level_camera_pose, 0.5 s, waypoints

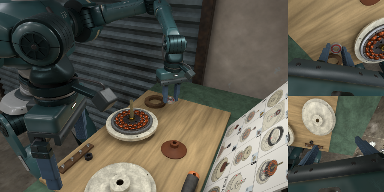R -134 279 278, -1 100 0, -9 -1 -100, 110. L 103 400 690, -1 100 0, -94 -1 -34, 34. Base. Camera 1318, 0 49 87, 100 0 0
R466570319499600500491499400110 L526600422499600500406499466034 B500500500

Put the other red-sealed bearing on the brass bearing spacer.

L490579402499600500406500466000
